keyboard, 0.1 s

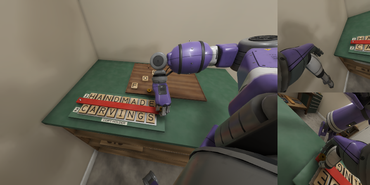R 111 391 254, 0 100 -1, 12 -1 -99, 29, tips 14 24 125, 24 68 125, 6 69 125, -11 41 60. L -397 199 48, 0 100 0, 64 0 -76, 96, tips 15 12 123, 21 -106 124, 4 -106 125, -13 -107 122. Base. Head -40 47. Camera 446, 0 73 68, 100 0 0

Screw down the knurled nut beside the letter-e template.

R> index 0 0 1 ring 0 0 2
